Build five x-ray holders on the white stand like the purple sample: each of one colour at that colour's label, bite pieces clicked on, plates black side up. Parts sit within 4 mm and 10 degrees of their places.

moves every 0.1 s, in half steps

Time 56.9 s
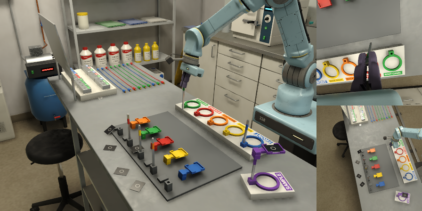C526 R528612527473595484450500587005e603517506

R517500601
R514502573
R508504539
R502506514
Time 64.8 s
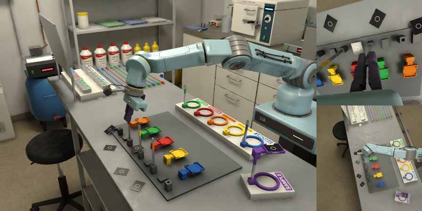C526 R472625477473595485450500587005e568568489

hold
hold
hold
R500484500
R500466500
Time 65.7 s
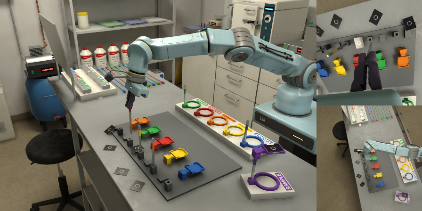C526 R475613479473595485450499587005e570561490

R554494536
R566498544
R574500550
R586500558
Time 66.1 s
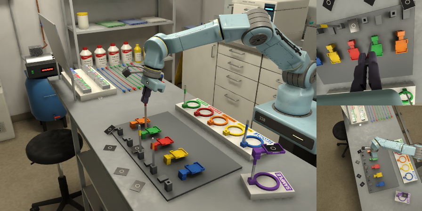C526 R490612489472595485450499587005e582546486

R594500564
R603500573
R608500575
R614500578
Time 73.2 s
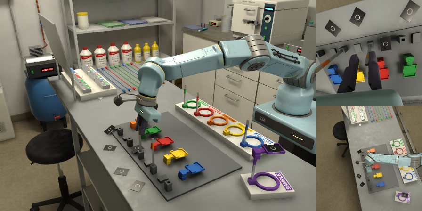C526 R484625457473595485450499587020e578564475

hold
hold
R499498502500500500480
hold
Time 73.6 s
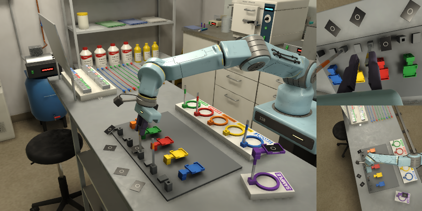C526 R484625457473595485450499587018e578564475

hold
hold
hold
hold
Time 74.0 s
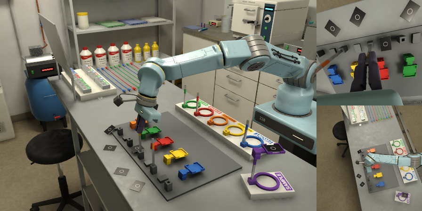C526 R484625457473595485450500587005e578564475

hold
hold
R500484500
R500466500
R502446501
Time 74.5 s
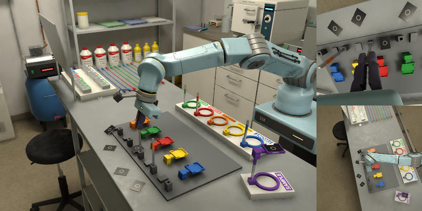C526 R484620457473595485450499587005e578563476

R504440502
R521456508
R544480514
R568494521
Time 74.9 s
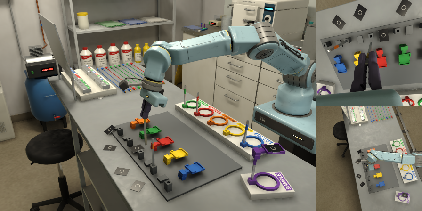C526 R490612459473595485450500587005e583555476

R582498527e575434478
R591500532e578432484
R603500535
R612500539
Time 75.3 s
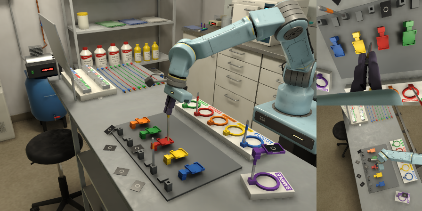C526 R512612466472595484450500587005e601539473

R619500543
R625500545
R631500546
R629500545
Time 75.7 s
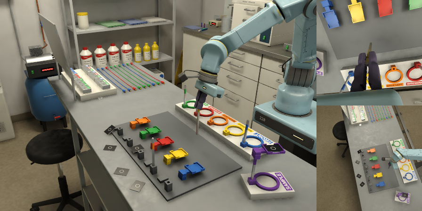C526 R539612476473595484450500586005e620522479

R625500543
R617500542
R592502534
R562504523
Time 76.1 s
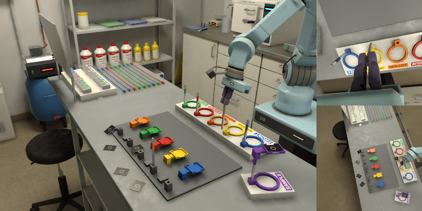C526 R562613484473595484450500586005e636511492

R531504510
R512502503
hold
hold
R500500500
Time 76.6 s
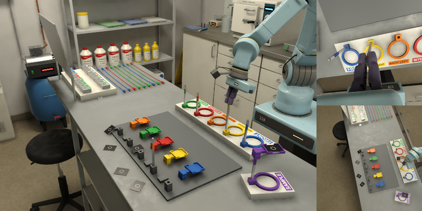C526 R565613484473595485450500587005e639509494

R500504500
R500508500
R500510500
R500512500
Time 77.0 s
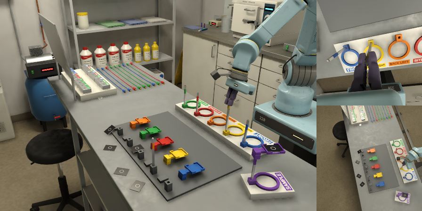C526 R565615484473595485450500587005e638509493

R500512500
R500512500
R500510500
R500510500
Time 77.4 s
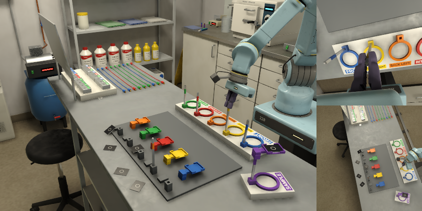C526 R565617484473595485450500587005e636510493

R500512500
R500512500
R500510500
R500508500
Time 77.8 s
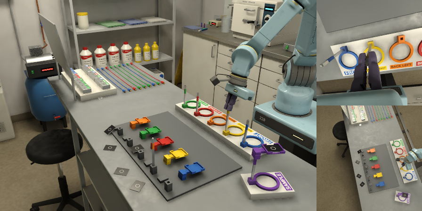C526 R565619484473595485450500587005e634511492

hold
hold
hold
R500512500
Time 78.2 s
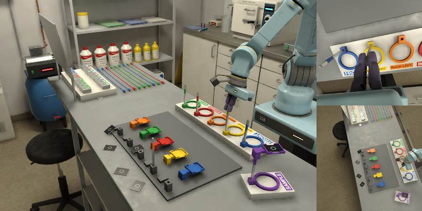C526 R565620484473595485450500587005e634511492

R500522500
R500524500
R500518500500500500510
R500510500500500500509
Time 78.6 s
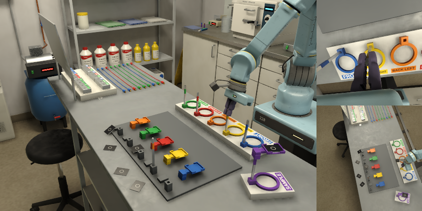C526 R565625484473595485450500586005e630512490

hold
hold
hold
hold
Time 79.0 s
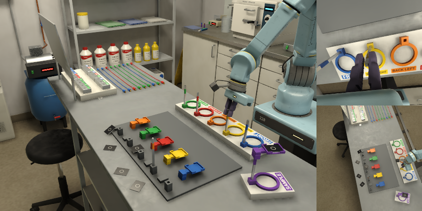C526 R565625484473595485450500587010e630513490

hold
hold
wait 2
R499484502
R498466504
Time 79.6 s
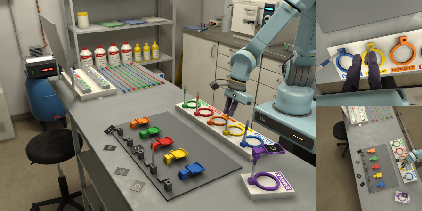C526 R565623485473595485450500587015e631512491

R498458504
R495462497500500500505
R478476485
R458492472
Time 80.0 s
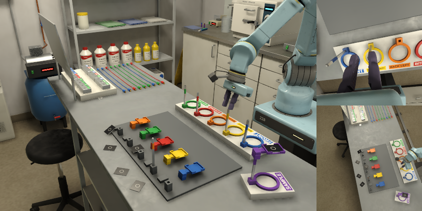C526 R562616483473595484450500587020e635511492

R430502452
R409502435
R393500426
R388500423
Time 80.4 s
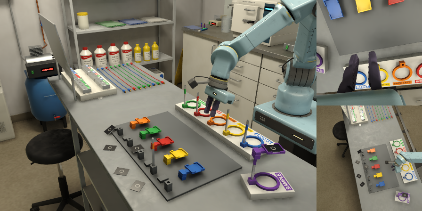C526 R541616469473595485450500587020e625521478

R388502423
R388502423499502502500
R393500428
R400500431
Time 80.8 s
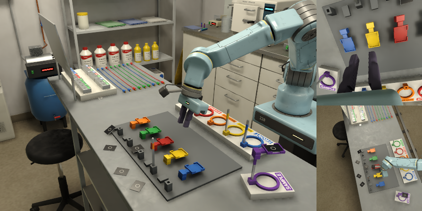C526 R517616453473595486451499587020e610538467

R408500437
R416500443
R423498448
R436500457
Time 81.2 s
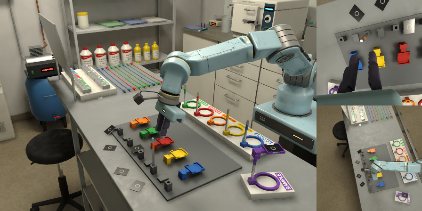C526 R499616441473595486451499587020e594555465

R454500467
R475498482
R491498496
hold
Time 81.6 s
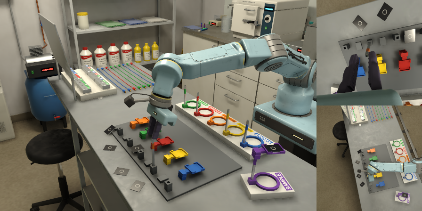C526 R495616438472595485451499587020e587562466

hold
R501514498
R502528496
R502532496
